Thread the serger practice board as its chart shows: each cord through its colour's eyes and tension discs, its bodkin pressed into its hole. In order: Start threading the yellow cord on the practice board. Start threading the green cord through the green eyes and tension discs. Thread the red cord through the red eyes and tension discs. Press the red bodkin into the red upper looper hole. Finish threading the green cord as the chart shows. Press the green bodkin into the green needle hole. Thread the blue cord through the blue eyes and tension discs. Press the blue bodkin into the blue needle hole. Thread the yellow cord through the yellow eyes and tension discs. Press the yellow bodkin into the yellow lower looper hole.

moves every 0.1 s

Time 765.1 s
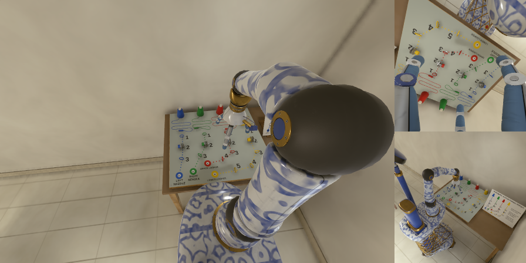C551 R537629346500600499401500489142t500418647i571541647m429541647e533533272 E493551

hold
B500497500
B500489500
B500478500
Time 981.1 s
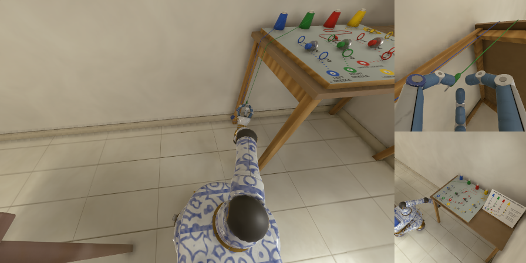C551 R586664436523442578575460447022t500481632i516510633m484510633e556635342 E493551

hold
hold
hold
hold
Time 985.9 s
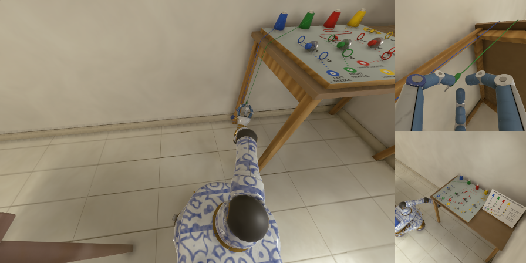C551 R586664436523442578575460447022t500481632i516510633m484510633e556635342 E493551

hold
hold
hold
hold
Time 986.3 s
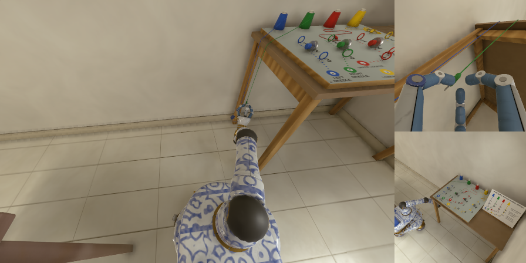C551 R586664436523442578575460447022t500481632i516510633m484510633e556635342 E493551

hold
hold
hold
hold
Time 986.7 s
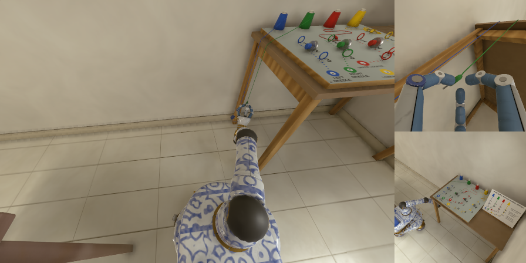C551 R586664436523442578575460447022t500481632i516510633m484510633e556635342 E493551

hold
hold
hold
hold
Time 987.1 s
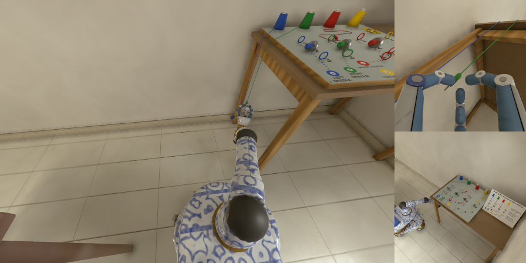C551 R586664436523442578575460447022t500481632i516510633m484510633e556635342 E493551

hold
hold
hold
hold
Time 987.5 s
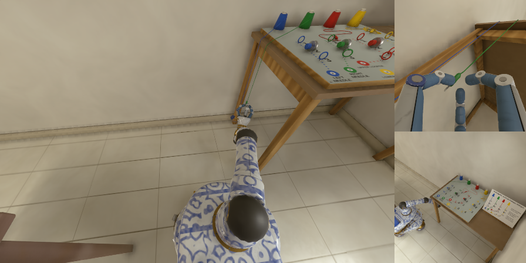C551 R586664436523442578575460447022t500481632i516510633m484510633e556635342 E493551

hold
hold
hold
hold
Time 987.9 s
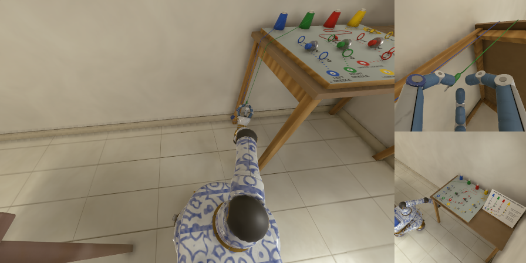C551 R586664436523442578575460447022t500481632i516510633m484510633e556635342 E493551

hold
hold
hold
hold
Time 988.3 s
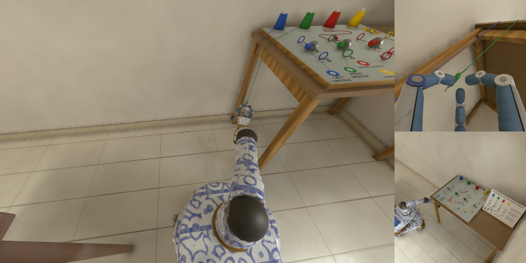C551 R586664436523442578575460447022t500481632i516510633m484510633e556635342 E493551

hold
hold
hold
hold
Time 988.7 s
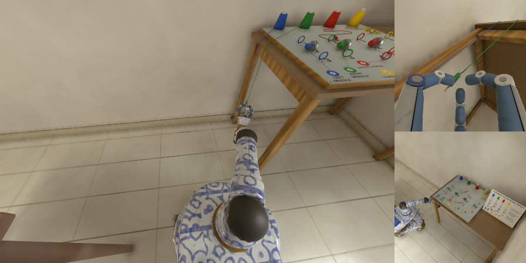C551 R586664436523442578575460447022t500481632i516510633m484510633e556635342 E493551

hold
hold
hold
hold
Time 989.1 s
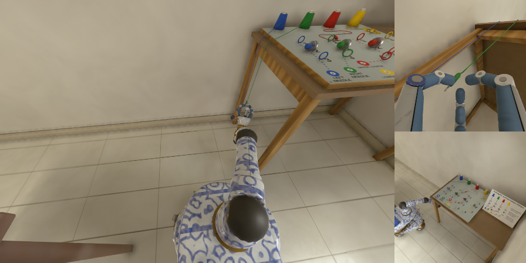C551 R586664436523442578575460447022t500481632i516510633m484510633e556635342 E493551

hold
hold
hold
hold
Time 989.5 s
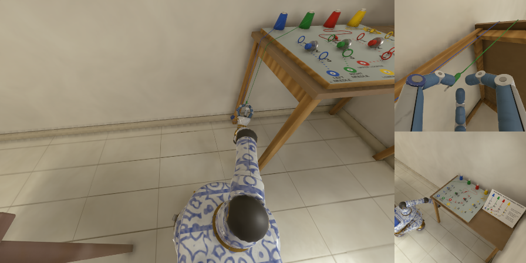C551 R586664436523442578575460447022t500481632i516510633m484510633e556635342 E493551

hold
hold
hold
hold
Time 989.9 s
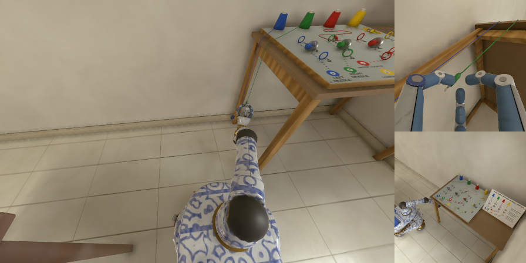C551 R586664436523442578575460447022t500481632i516510633m484510633e556635342 E493551

R501499502
R501498503
R501497503
R501497503
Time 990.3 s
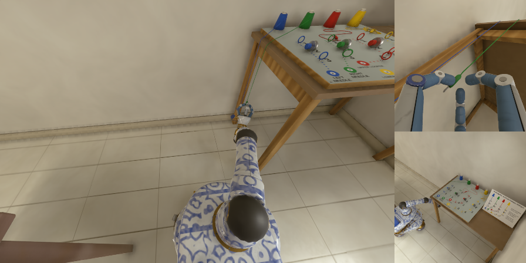C551 R586664437523442578575460447022t500481632i516510633m484510633e556635342 E493551

R501497503
R501498503
R500497503
R500498503
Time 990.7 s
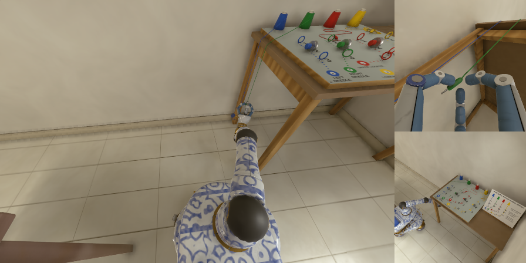C551 R586663438523442578575460447022t500481632i516510633m484510633e556635342 E493551

R501497503
R501498502
hold
R500499501
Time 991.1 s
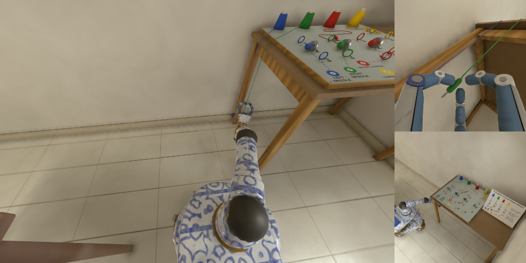C551 R586662439523442578575460447022t500481632i516510633m484510633e556635342 E493551

hold
hold
hold
hold
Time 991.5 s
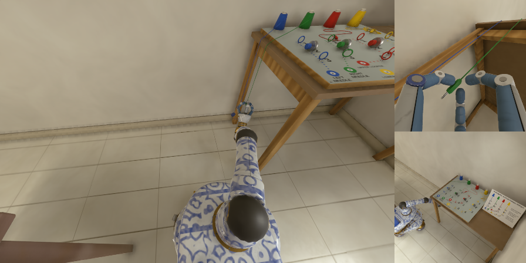C551 R587662439523442578575460447022t500481632i516510633m484510633e556635342 E493551

hold
hold
hold
hold
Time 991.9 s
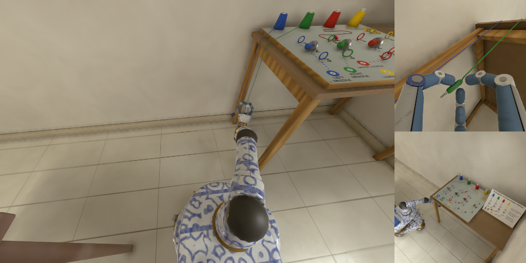C551 R587662439523442578575460447022t500481632i516510633m484510633e556635342 E493551

hold
hold
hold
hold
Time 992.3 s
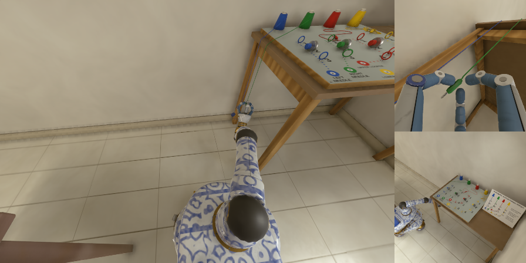C551 R587662439523442578575460447022t500481632i516510633m484510633e556635342 E493551

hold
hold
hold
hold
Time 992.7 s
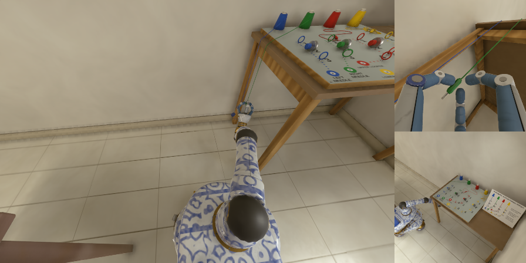C551 R587662439523442578575460447022t500481632i516510633m484510633e556635342 E493551

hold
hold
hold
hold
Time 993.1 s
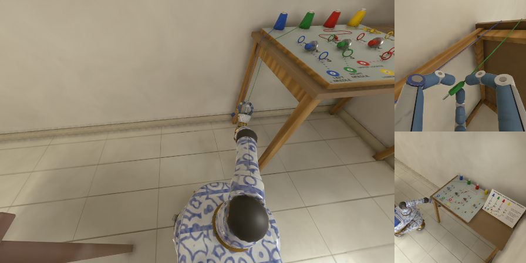C551 R587662439523442578575460447022t500481632i516510633m484510633e556635342 E493551

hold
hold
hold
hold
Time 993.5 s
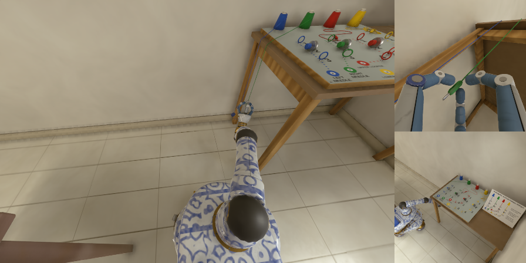C551 R587662439523442578575460447022t500481632i516510633m484510633e556635342 E493551

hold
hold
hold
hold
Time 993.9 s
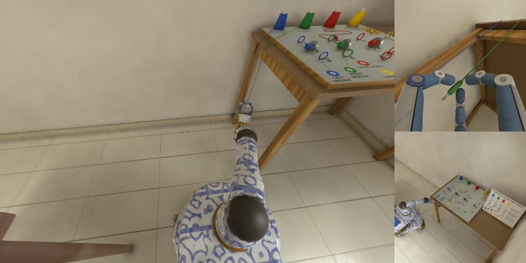C551 R587662439523442578575460447022t500481632i516510633m484510633e556635342 E493551

R501499502
R501497504
hold
R500499501
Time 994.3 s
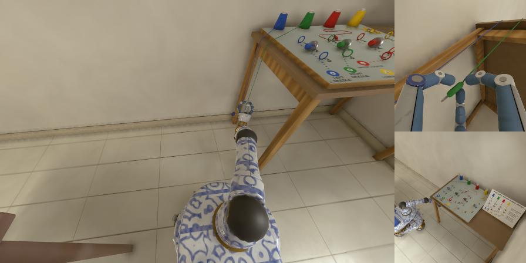C551 R587661440523442578575460447022t500481632i516510633m484510633e556635342 E493551

Rt500503500i497498499m503498499
Rt500506500i495497499m505497499
Rm505497500
Rt500504500i496498500m504497500
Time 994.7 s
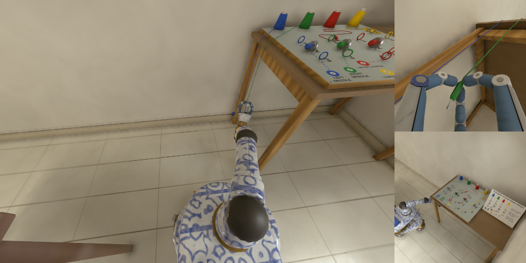C551 R587661440523442578575460447012t500486633i512507632m488507633e556636342 E493551

Rt500501499i498499499m502499499
Rt500503498i495497497m505497497
Rt500505497i493496495m507496495
hold
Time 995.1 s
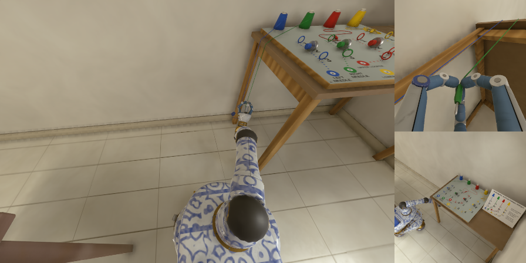C551 R587661440523442578575460447004t500489631i508505630m492505630e556636342 E493551

Rt500504498i495497497
Ri496497498m503498498
Rt500501500i499499500m501500500
Rm500500501
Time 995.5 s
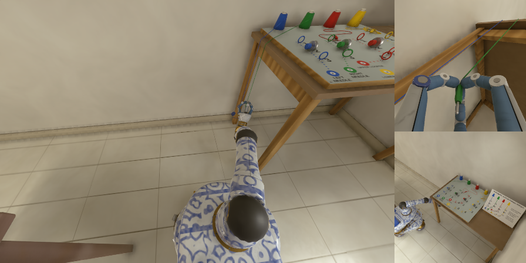C551 R587661441523442578575460447004t500489632i508505631m492505631e556635342 E493551

Ri499499500
Ri499499500
Rt500500499i500500501m499500500
Rt500496500i504502501m496502500
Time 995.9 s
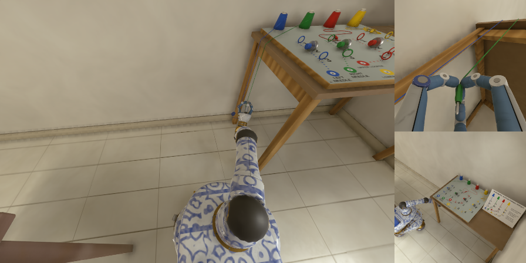C551 R587661440523442578575460447006t500488632i509505632m491505632e556636342 E493551

Rt500493501i507504501m493504501
Rt500493501i508504501m493504501
hold
hold
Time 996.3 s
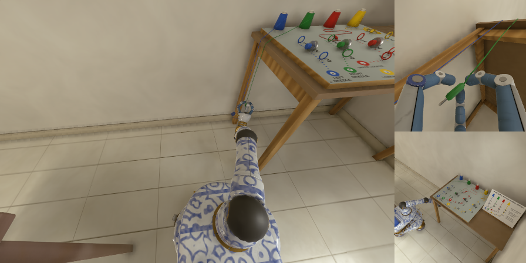C551 R587661440523442578575460447022t500481633i516509633m484509633e556636342 E493551

hold
hold
hold
hold
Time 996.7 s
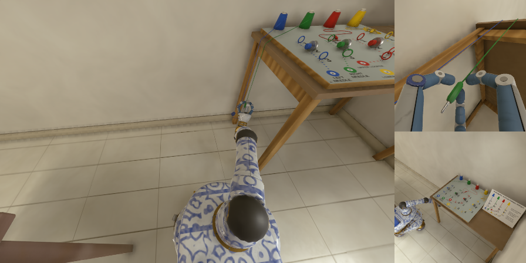C551 R587661440523442578575460447023t500481633i517510633m484509633e556636342 E493551

R500500499
R499502497
hold
hold
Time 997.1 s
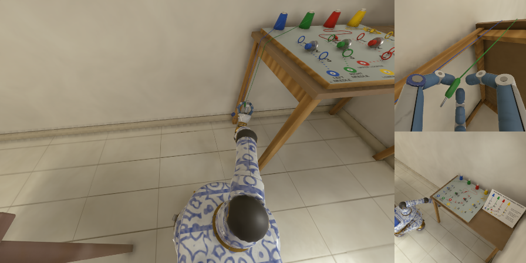C551 R587662440523442578575460447023t500481633i517510633m484509633e556635342 E493551

hold
hold
hold
hold
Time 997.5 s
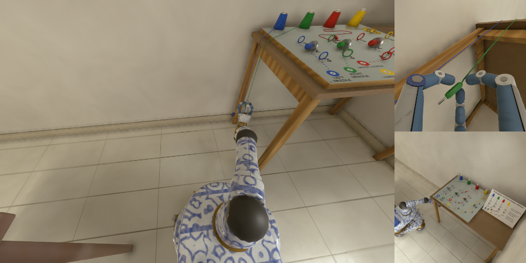C551 R587662440523442578575460447023t500481633i517510633m484509633e556635342 E493551

hold
hold
hold
hold
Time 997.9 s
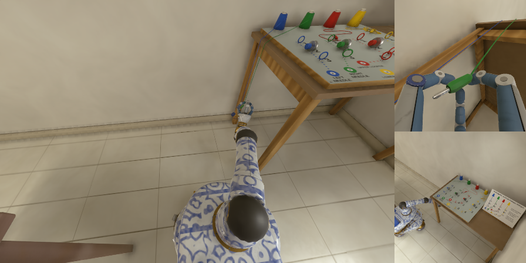C551 R587662440523442578575460447023t500481633i517510633m484509633e556635342 E493551

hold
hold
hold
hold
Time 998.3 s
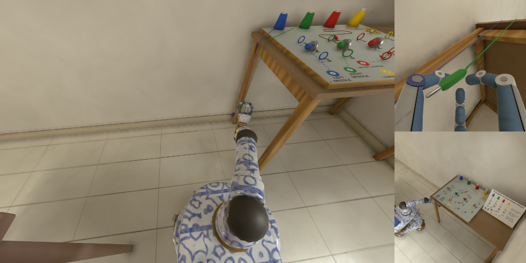C551 R587662440523442578575460447023t500481633i517510633m484509633e556635342 E493551

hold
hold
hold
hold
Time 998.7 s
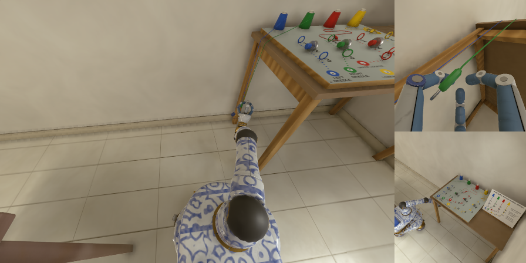C551 R587662440523442578575460447023t500481633i517510633m484509633e556635342 E493551

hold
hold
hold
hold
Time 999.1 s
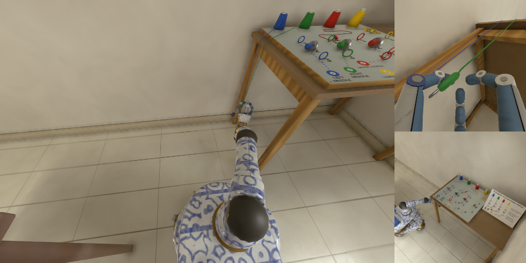C551 R587662440523442578575460447023t500481633i517510633m484509633e556635342 E493551

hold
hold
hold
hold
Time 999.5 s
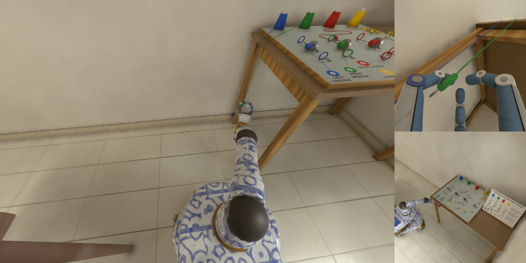C551 R587662440523442578575460447023t500481633i517510633m484509633e556635342 E493551

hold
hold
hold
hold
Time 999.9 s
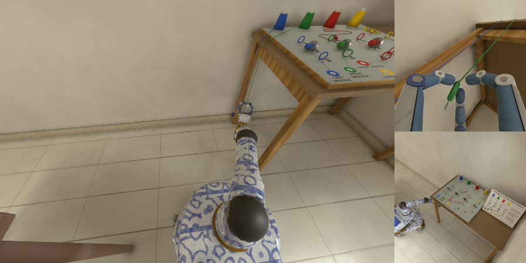C551 R587662440523442578575460447023t500481633i517510633m484509633e556635342 E493551

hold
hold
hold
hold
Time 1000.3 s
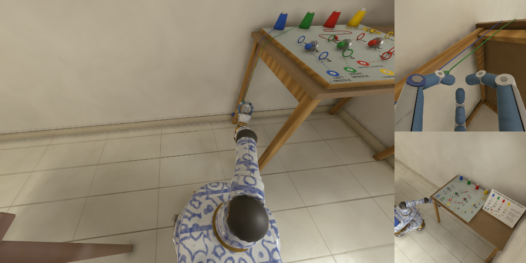C551 R587662440523442578575460447023t500481633i517510633m484509633e556635342 E493551

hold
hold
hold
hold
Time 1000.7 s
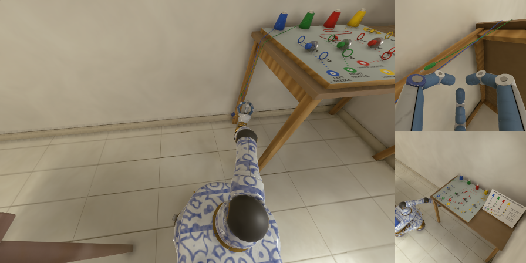C551 R587662440523442578575460447023t500481633i517510633m484509633e556635342 E493551

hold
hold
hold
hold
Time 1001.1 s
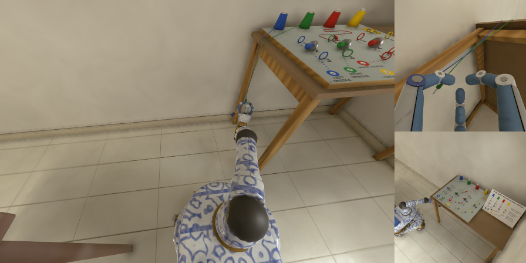C551 R587662440523442578575460447023t500481633i517510633m484509633e556635342 E493551

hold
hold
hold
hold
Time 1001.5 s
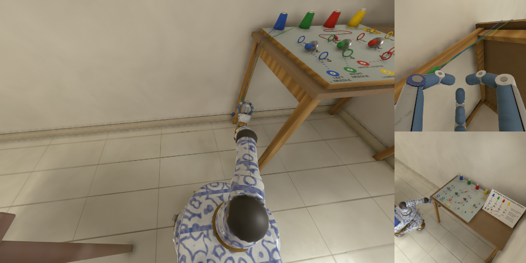C551 R587662440523442578575460447023t500481633i517510633m484509633e556635342 E493551

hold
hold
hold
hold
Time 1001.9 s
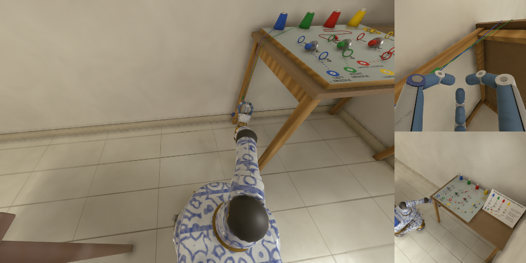C551 R587662440523442578575460447023t500481633i517510633m484509633e556635342 E493551

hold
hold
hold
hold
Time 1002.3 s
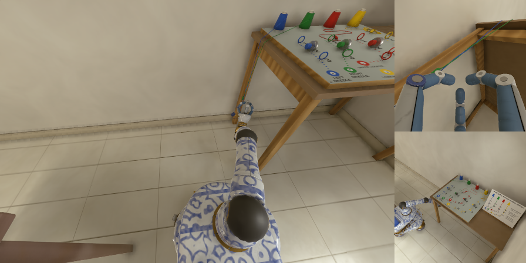C551 R587662440523442578575460447023t500481633i517510633m484509633e556635342 E493551

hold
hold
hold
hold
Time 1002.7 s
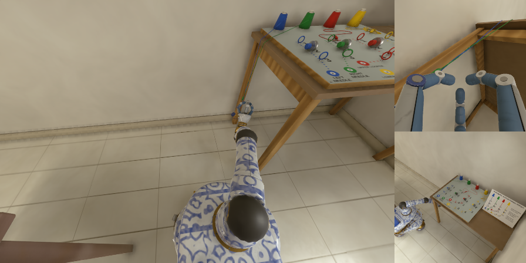C551 R587662440523442578575460447023t500481633i517510633m484509633e556635342 E493551

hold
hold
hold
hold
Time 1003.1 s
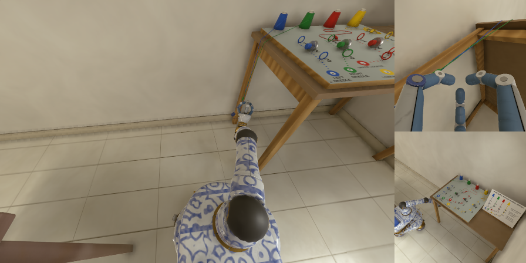C551 R587662440523442578575460447023t500481633i517510633m484509633e556635342 E493551

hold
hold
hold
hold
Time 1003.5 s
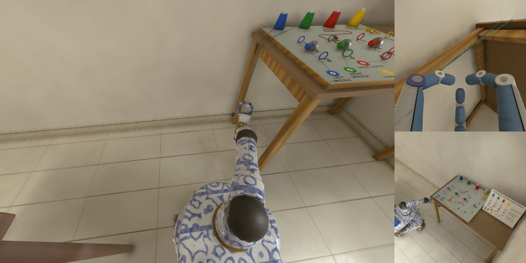C551 R587662440523442578575460447023t500481633i517510633m484509633e556635342 E493551

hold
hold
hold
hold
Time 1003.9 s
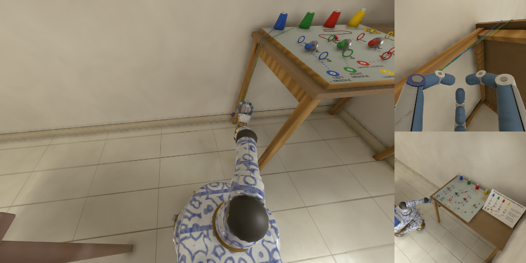C551 R587662440523442578575460447023t500481633i517510633m484509633e556635342 E493551

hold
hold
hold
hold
